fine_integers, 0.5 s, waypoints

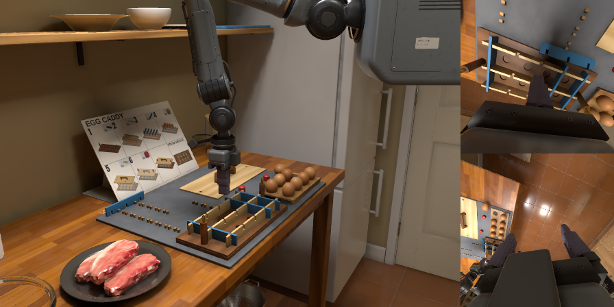R 391 -29 443, 0 0 -100, 0 -100 0, 94. L 17 504 111, -4 -1 -100, 94 -34 -4, 0. Base. Camera -1050 417 559, 95 6 -30, 6 -100 -1
39055,-2906,44336,31414,3,1,9400,1690,50352,11111,-25547,-17993,662,0,0,0,0

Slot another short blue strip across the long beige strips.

39043,-2904,44334,31414,3,-3,9400,3072,52599,9495,-18981,-24098,2799,3400,-11,-19,0
